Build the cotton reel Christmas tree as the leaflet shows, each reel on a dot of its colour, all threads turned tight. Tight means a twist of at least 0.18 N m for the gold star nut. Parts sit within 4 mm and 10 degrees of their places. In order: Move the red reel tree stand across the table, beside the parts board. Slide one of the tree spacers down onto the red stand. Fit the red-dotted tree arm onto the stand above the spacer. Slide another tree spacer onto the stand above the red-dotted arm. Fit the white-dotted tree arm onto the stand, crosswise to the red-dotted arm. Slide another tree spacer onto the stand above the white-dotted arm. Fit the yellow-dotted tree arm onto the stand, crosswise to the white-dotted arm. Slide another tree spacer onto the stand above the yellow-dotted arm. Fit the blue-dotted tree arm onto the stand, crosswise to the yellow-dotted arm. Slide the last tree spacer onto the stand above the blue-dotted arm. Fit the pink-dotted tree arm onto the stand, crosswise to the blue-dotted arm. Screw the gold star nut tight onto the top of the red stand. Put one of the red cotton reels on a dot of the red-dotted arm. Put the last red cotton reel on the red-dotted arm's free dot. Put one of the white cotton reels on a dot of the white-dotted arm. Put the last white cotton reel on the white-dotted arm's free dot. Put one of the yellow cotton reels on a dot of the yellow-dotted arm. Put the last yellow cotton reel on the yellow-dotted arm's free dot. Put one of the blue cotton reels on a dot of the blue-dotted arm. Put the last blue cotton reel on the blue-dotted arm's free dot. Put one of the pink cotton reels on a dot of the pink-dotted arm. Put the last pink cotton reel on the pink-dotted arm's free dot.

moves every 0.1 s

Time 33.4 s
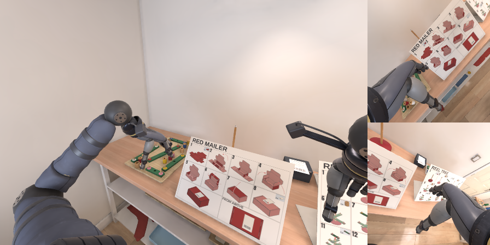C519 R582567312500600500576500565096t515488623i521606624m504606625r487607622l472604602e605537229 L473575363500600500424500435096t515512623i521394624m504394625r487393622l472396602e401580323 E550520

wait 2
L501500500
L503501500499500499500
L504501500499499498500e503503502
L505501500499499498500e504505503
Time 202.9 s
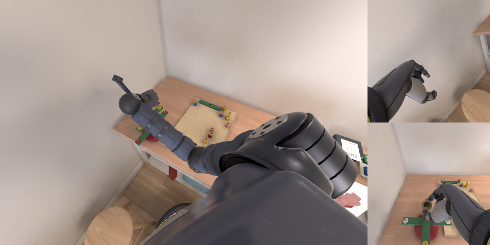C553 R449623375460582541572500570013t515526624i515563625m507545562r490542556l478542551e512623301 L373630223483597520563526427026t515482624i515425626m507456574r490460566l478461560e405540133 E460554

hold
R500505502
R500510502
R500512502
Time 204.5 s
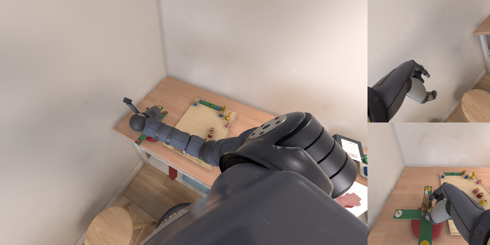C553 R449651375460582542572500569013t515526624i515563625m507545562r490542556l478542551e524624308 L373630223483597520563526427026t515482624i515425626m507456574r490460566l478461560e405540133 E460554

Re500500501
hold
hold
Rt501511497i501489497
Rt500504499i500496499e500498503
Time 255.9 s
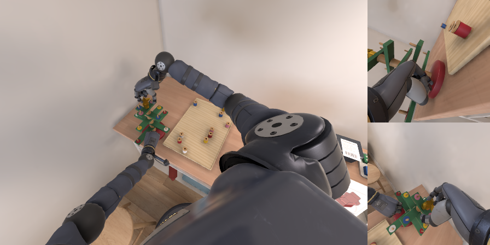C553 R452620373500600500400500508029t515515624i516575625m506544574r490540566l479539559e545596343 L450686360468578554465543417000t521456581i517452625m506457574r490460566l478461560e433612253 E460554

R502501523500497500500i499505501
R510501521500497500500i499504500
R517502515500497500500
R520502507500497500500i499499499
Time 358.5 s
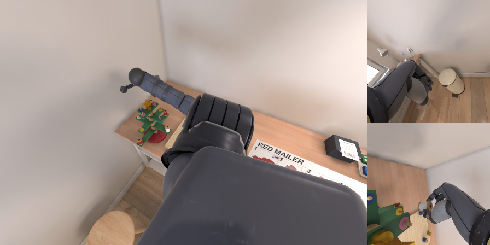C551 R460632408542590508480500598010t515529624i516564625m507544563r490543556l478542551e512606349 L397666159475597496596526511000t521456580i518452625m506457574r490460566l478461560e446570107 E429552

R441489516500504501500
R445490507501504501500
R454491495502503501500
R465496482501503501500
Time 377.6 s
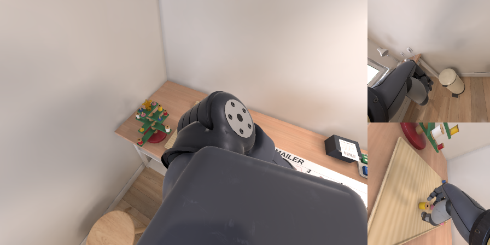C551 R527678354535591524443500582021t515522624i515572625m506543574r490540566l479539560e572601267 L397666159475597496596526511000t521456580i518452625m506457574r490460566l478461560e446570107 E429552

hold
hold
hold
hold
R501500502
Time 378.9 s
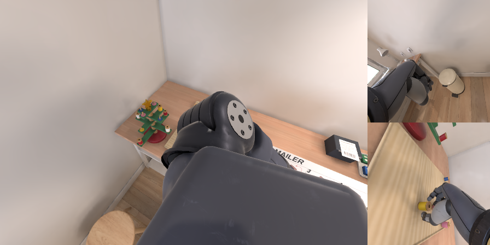C551 R531686362535591524444500583021t515522624i515572625m506543574r490540566l479539560e571604274 L397666159475597496596526511000t521456580i518452625m506457574r490460566l478461560e446570107 E429552

hold
hold
Rt500503501i500498501
Rt500504501i500497501
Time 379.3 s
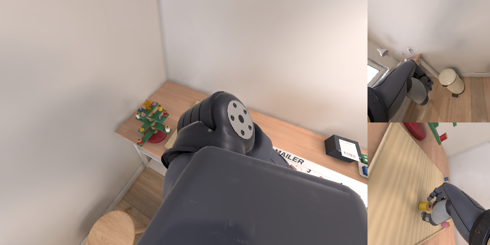C551 R531686362535591524444500583021t515522624i515572625m506543574r490540566l479539560e571604274 L397666159475597496596526511000t521456580i518452625m506457574r490460566l478461560e446570107 E429552

Ri500496500
Rt500505500i500493500
Rt500506500i500494500
Rt500506500i500494500
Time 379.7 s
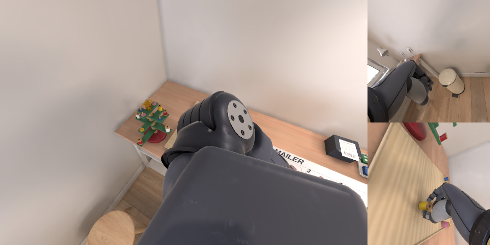C551 R531686362535591524444500583012t515528625i515566626m506543574r490540566l479539560e571604274 L397666159475597496596526512000t521456580i518452625m506457574r490460566l478461560e446570107 E429552

Rt500501499i500498499
Rt501505498i501493498m500500499r500500499
Rt501509497i501489497m500500497r500500497l500500498
Rt501513497i502487497l501500497
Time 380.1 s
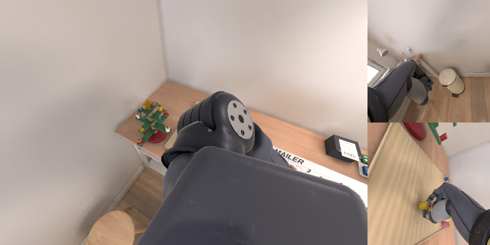C551 R531686362535591524444500583011t515528624i515565625m506544574r490540566l479539559e571604274 L397666159475597496596526512000t521456580i518452625m506457574r490460566l478461560e446570107 E429552

Rm500500497r500500497
Rm500500497r500500497l501501497
R500498500m500500497r500500497
R499492500m500500497r500500497l500500498
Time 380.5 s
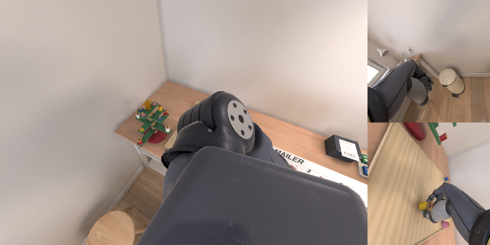C551 R531686362535591524444500583010t515529624i516564626m506544570r490540561l479540555e571604274 L397666159475597496596526512000t521456580i518452625m506457574r490460566l478461560e446570107 E429552

R498484500500499500500i501488496m500500497r500500497l500500498
R489475498500495500500e514485506
R478468495500490500500m500500497r500501497l500501498e517482511
R466468492500486500500e515484515
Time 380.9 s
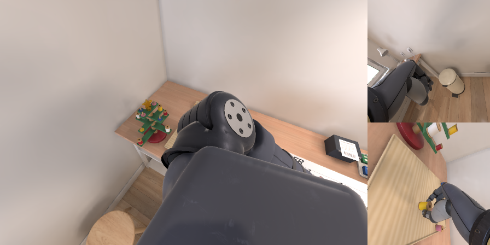C551 R526675361533591527437500578010t515529625i515564625m506544566r491540558l479540553e576598277 L397666159475597496596526512000t521456580i518452625m506457574r490460566l478461560e446570107 E429552

R457471490500483500500i502489497m500500497l500501498e510489521
R450478489500482500500e505497526
R447484490500482500500m500501498r499501499l500501499
R446488491500483500500
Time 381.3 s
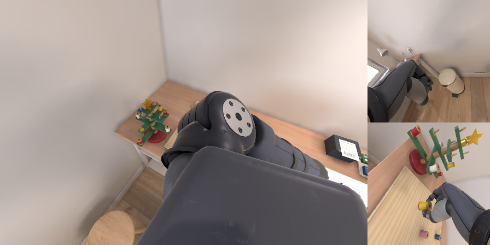C551 R504665356525590535419500559010t515529624i516564625m507544563r490541557l478541551e578597287 L397666159475597496596526512000t521456580i518452625m506457574r490460566l478461560e446569107 E429552

R445490491500483500500
R445490492499483500500t502513496r500502499l500501500
R446488493499483500500
R447483496500483500500
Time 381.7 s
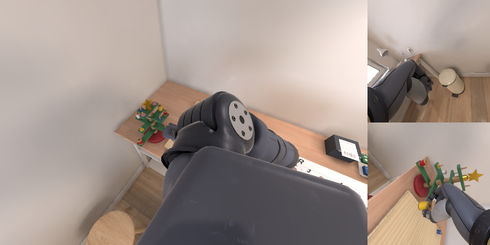C551 R483660353517590539408500539010t515529624i516564625m507545563r490543556l478542551e571603304 L397665159475597496596526512000t521456580i518452625m506457574r490460566l478461560e446569107 E429552

R449477499500483501500
R453471503499484501500
R456467507500485500500
R459467510500486500500
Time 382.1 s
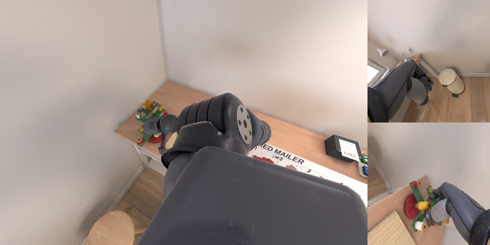C551 R458648354505590543401500512010t515529624i516564626m507545563r490543556l478542551e559604327 L397665159475597496596526511000t521456580i518452625m506457574r490460566l478461560e446569107 E429552

R463471513499488500500
R467482516499490500500
R472494516500492501500
R480504513500494501500
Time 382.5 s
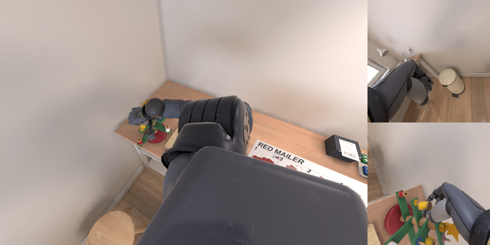C551 R443639360499591543400501496010t515529624i516564626m507545563r490543556l478542551e547599344 L397666159475597496596526511000t521456580i518452625m506457574r490460566l478461560e446569107 E429552

R487510509500496500500
R494508504
hold
R500500500500500501500
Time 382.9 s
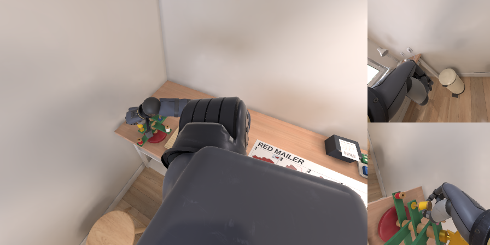C551 R439642362497591542400501492010t515529624i516564626m507545563r490543556l478542551e544599346 L397666159475597496596526511000t521456580i518452625m506457574r490460566l478461560e446569107 E429552

hold
hold
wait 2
R500501500
R501504500
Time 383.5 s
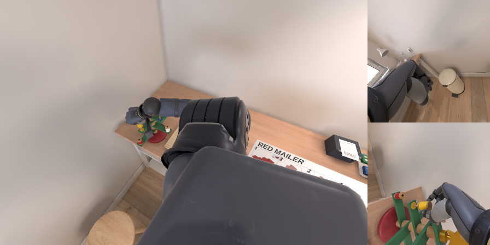C551 R439642362497590542400500492010t515529624i516564626m507545563r490543556l478542551e544600345 L397666159475597496596526511000t521456580i518452625m506457574r490460566l478461560e446569107 E429552

R501506500
R501506500
R500505500
R500505500
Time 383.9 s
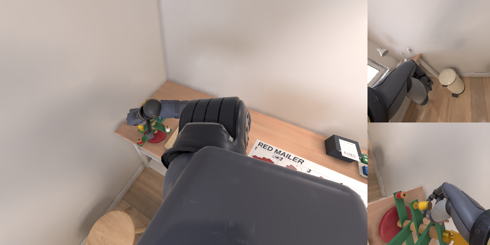C551 R439645362497590542400500492010t515529624i516564626m507545563r490543556l478542551e544600344 L397665159475597496596526511000t521456580i518452625m506457574r490460566l478461560e446569107 E429552

R500505500
R500506500
R501506500
R501505500
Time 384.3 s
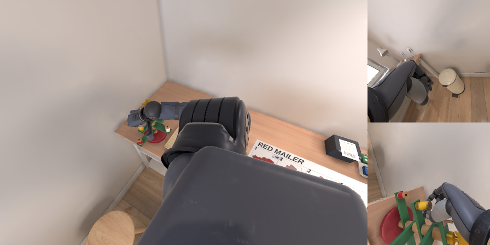C551 R439647362497591542400500492010t515529624i516564626m507545563r490543556l478542551e544601344 L397666159475597496596526512000t521456580i518452625m506457574r490460566l478461560e446569107 E429552

R501505499
R501506499
R501506499
R501504499
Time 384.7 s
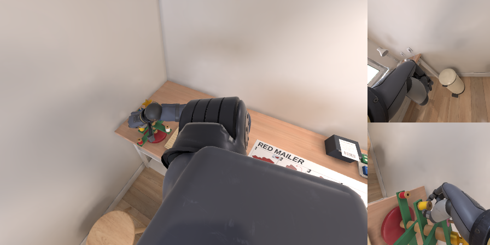C551 R440650362497590543400500492010t515529624i515564626m507545563r490543556l478542551e545602343 L397666159475597496596526512000t521456580i518452625m506457574r490460566l478461560e446569107 E429552

Rt501511497i502487496
R500501500
hold
hold
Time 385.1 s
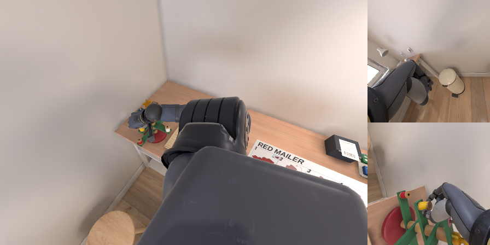C551 R440650362497590542400500492010t515529624i516564625m507545563r490543556l478542551e544602342 L397666159475597496596526512000t521456580i518452625m506457574r490460566l478461560e446569107 E429552

Rt501506499i501494499
Rt500501500i500501500
Rt500499500i500502500
Rt500498500i500503500
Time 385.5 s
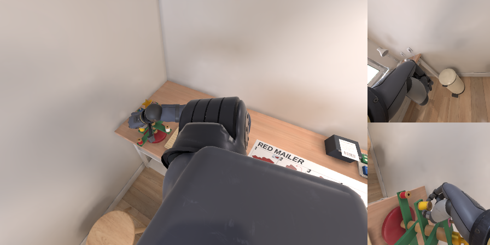C551 R440650362497590542400500492012t515528624i516566626m506545563r490543556l478542551e544602342 L397666159475597496596526512000t521456580i518452625m506457574r490460566l478461560e446569107 E429552

Rt500496500i500503500
R500499500t500494500i500506500m500499503r500499502l500499501
Rm500499506r500496504l501498505
Rr500499505l500499503
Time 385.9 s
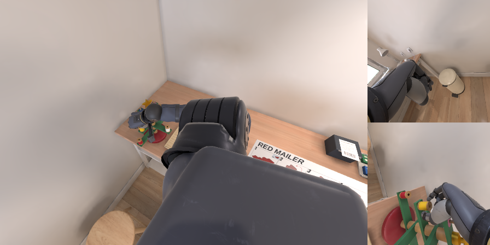C551 R440650362497591542400500492021t515522624i516572626m507544567r490541559l478540554e545602342 L397666159475597496596526511000t521456580i518452625m506457574r490460566l478461560e446569107 E429552

Rm500500506r500499503l501498505
Ri499500500m500500506r500501504l501499504
R500497500l501499504
R500490500r500501503l500500502
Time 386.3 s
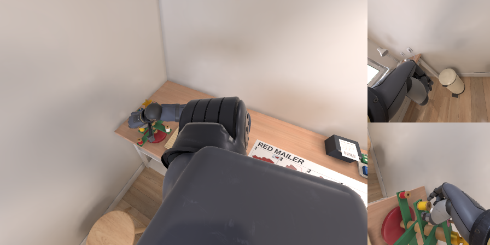C551 R440650362497590542400500492022t515521624i515572626m507543573r490541563l479539558e545602343 L397665159475597496596526512000t521456580i518452625m506457574r490460566l478461560e446569107 E429552

R500481499499501500500r500500502l500500502
R500473497499502500500
R501462496498506500500r500499501
R503451495495510500500r500499501
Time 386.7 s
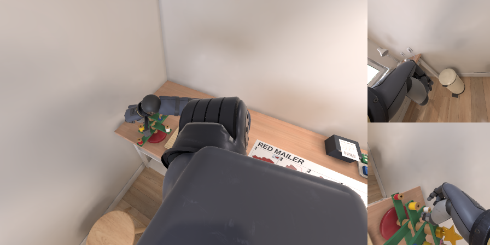C551 R440635360499592540400500499022t515521624i515572626m507544574r490541565l479539560e544599345 L397665159475597496596526511000t521456580i518452625m506457574r490460566l478461560e446569107 E429552

R506448499493513500500
R510451508493514500500m500500501r500499501
R516458520493515501500
R522465532493515501500
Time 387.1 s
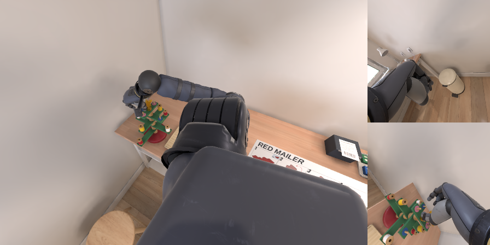C551 R446615366505596529402499521022t515521624i515572626m507543574r490540566l479539560e542595350 L397666159475597496596525512000t521456580i518452625m506457574r490460566l478461560e446569107 E429552

R527473541494514501500
R530481547494513501500
R532490550494513502500
R533497551495513502500
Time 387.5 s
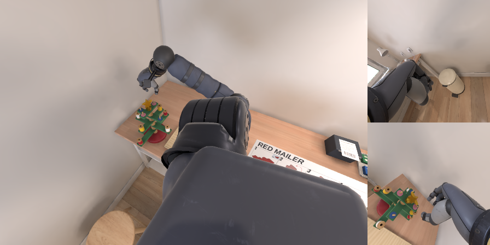C551 R459608386507598518408500540022t515521624i515572626m507543574r490540566l479539560e545595348 L397666159475597496596526511000t521456580i518452625m506457574r490460566l478461560e446569107 E429552

R534506549495514502500
R536516545495514502500
R536526539496514503500
R536535532496514503500
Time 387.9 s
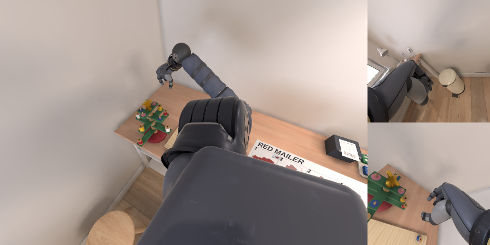C551 R475616405506600508419500559022t515521624i515572626m507543574r490540566l479539560e548599343 L397665159475597496596526511000t521456580i518452625m506457574r490460566l478461560e446569107 E429552

R535542526496514503500
R533546522496514504500
R531548518496514505500
R531549517496515505500
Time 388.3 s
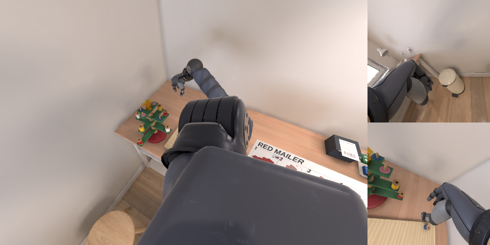C551 R489637414500600500433500575022t515521624i515572626m507543574r490540566l479539560e549607334 L397665159475597496596526511000t521456580i518452625m506457574r490460566l478461560e446569107 E429552

R532548519496515505500
R532547520497515505500
R532546522497515505500
R533546524497516506500
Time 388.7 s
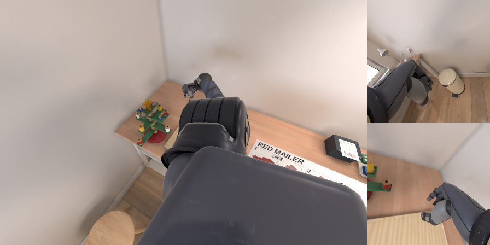C551 R502655422492600495450500587022t515521624i515572626m507543574r490540566l479539560e546611330 L397665159475597496596526511000t521456580i518452625m506457574r490460566l478461560e446569107 E429552

R532544525498516506500
R531542524498515506500
R526536521499513505500
R518527515500509503500
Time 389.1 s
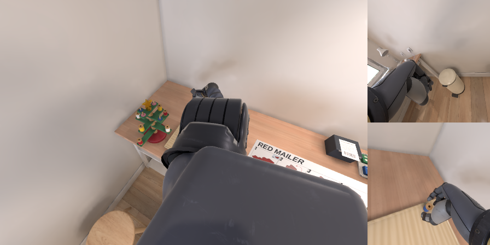C551 R515675433481598494472501596022t515521624i515572626m507543574r490540566l479539560e539611335 L397665159475597496596526511000t521456580i518452625m506457574r490460566l478461560e446569107 E429552

R510515510500505502500
R503505504
R500500501
hold
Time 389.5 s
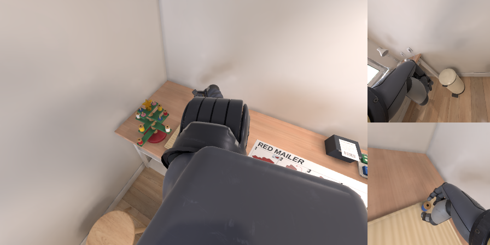C551 R517678435479598494475500597022t515521624i515572626m507543574r490540566l479539560e537610338 L397666159475597496596526511000t521456580i518452625m506457574r490460566l478461560e446569107 E429552

hold
hold
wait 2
R502507506
R503514511500501499500
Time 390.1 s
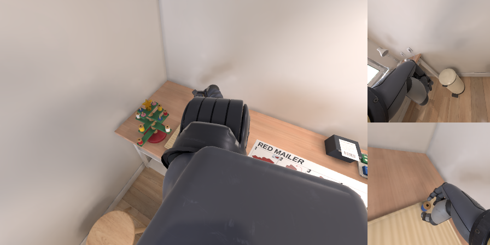C551 R517679436479598494475500597022t515521624i515572626m507543574r490540566l479539560e535609340 L397666159475597496596526512000t521456580i518452625m506457574r490460566l478461560e446569107 E429552

R502517509
R501516504
R501509501
hold
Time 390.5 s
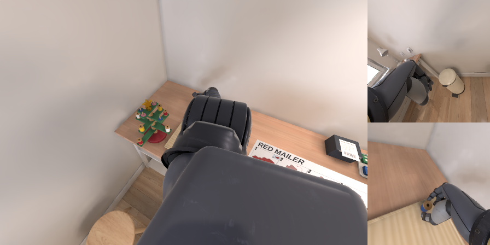C551 R518686438480598494476501597022t515521624i515572626m507543574r490540566l479539560e530605346 L397665158475597496596526511000t521456580i518452625m506457574r490460566l478461560e446569106 E429552

hold
hold
Rt500504500i500495500
Rt500505500i500494500
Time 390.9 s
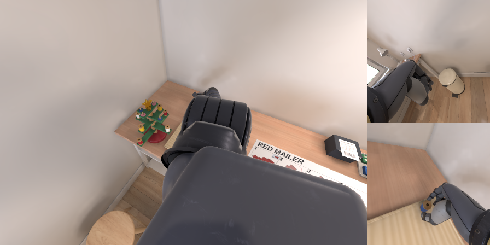C551 R518685438480598495476500597021t515522624i515572626m507543574r490540566l479539560e530605347 L397666159475597496596526512000t521456580i518452625m506457574r490460566l478461560e446569107 E429552

Rt500505500i500494500
Rt500504500i500494500
Rt500504500i501494500
Rt500504500i501493500
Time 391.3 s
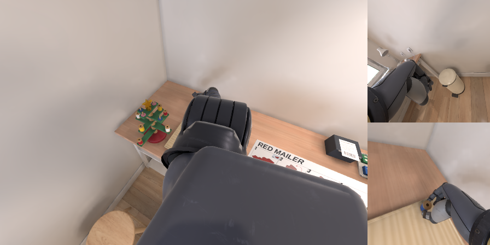C551 R518685438480598495476500597012t515527625i515565626m507543574r490540566l479539560e530605347 L397665159475597496596526512000t521456580i518452625m506457574r490460566l478461560e446569107 E429552

Rt500503499i500496499
Rt501508498i501492497m500500498r500501498l500500498
Rt501513497i502488496m500500497r500500497l501500497
Rt501513496
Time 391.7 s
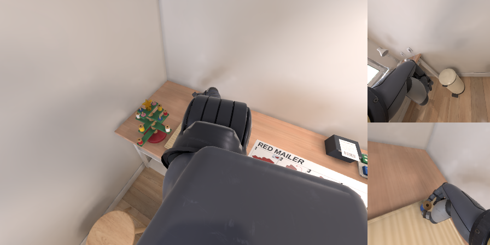C551 R518686438480598495476500597011t515527624i515563625m507544573r490540564l479539558e530605346 L397665159475597496596526511000t521456580i518452625m506457574r490460566l478461560e446569107 E429552

Rt501514496i502488496m500500497r500500497l501501497
Rm500500497r500500497
R499499500t501512497i502487496m500500497r500500497l500500498
R499492500m500500497r500500497l500500498
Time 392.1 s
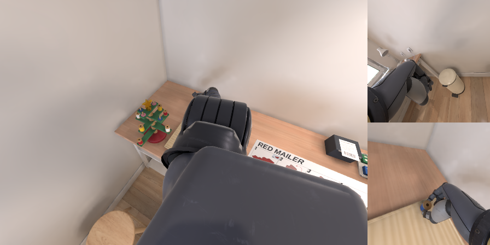C551 R518685438480598495476500597010t515528624i516563625m507544569r490540561l479540555e530605346 L397665159475597496596526512000t521456580i518452625m506457574r490460566l478461560e446569107 E429552

R499483499
R496475493500502500500m500500497r500501497l500501498
R491470487500504500500
R487465482500505500500m500500497l500501498
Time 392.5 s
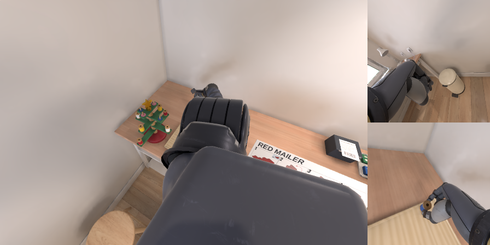C551 R516675435480598495479501598010t515528624i516563625m507544566r491541558l479541553e538610337 L397665159475597496596526511000t521456580i518452625m506457574r490460566l478461560e446569107 E429552

R482459478501507501500m500500497r499501498
R479456474500508501500
R477454473500507500500
R474456471500506500500m500501499r500502499l500501499
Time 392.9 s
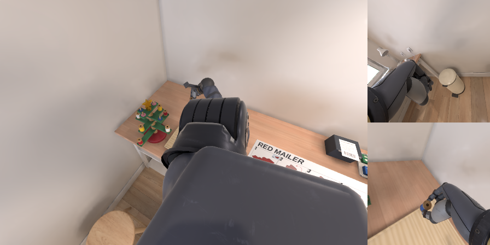C551 R508657424480598498489499599010t515528624i516563625m507544563r490542556l478541552e545616325 L397665159475597496596526512000t521456580i518452625m506457574r490460566l478461560e446569107 E429552

R472461468499505501500
R469466465499505501500
R466471462500505500500
R463476460500504500500
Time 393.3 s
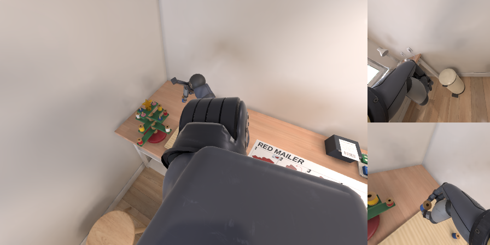C551 R497643411480598500497499600011t515528624i516563625m507545563r490543556l478542551e543620317 L397665159475597496596526512000t521456580i518452625m506457574r490460566l478461560e446569107 E429552

R462480459499504501500
R462484458499504501500
R461487457499503500500
R461489458499503500500
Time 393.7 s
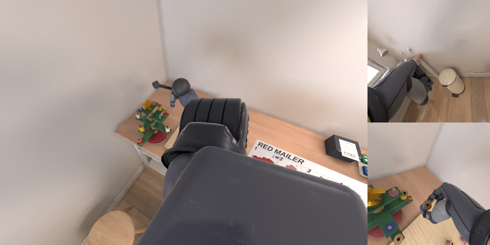C551 R479634390480598502505499600011t515528624i516563625m507545563r490543555l478542551e536625311 L397665159475597496596526512000t521456580i518452625m506457574r490460566l478461560e446569107 E429552

R463491460499503500500
R469495466499502500500
R478500476500502500500
R487502486
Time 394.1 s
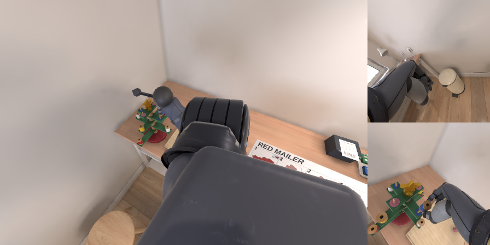C551 R466632375480598503510499600011t515528624i516563625m507545563r490543555l478542551e527629307 L397666159475597496596525512000t521456580i518452625m506457574r490460566l478461560e446569107 E429552

hold
hold
R500500501
hold
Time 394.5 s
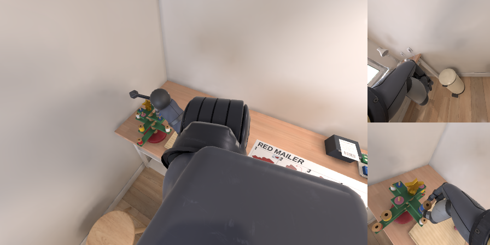C551 R465632373480598503510499600011t515528624i516563625m507545563r490543555l478542551e526629307 L397665159475597496596526512000t521456580i518452625m506457574r490460566l478461560e446569107 E429552

Rt502513497
hold
hold
R500501500
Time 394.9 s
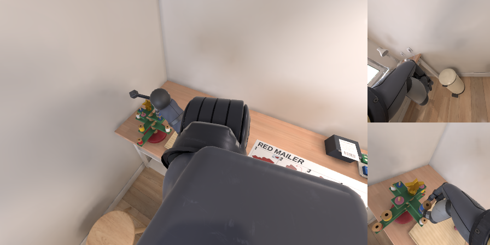C551 R464632374480598503510499600011t516528624i516563625m507545563r490543555l478542551e526629307 L397666159475597496596526512000t521456580i518452625m506457574r490460566l478461560e446569107 E429552

R501503500499500500500
R501506501
R501506501
R500505500
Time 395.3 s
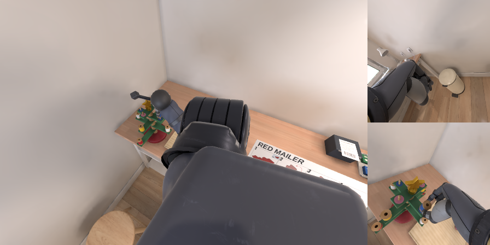C551 R465634374480598502510500600011t516528624i516563625m507545563r490543555l478542551e527629306 L397666159475597496596526511000t521456580i518452625m506457574r490460566l478461560e446569107 E429552

R500505500
R500506500
R500506500
R500506500
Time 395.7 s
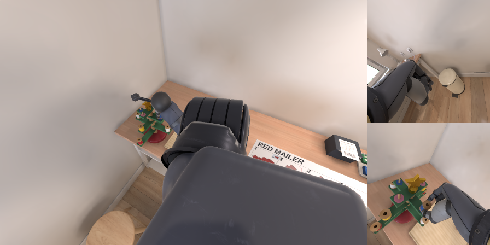C551 R465636374480598502510500600011t516528624i516563625m507545563r490543555l478542551e527629304 L397665159475597496596526512000t521456580i518452625m506457574r490460566l478461560e446569107 E429552

R500506499e505499498
R500505499e506498500
R500505500e506498500
R500506500e505499500
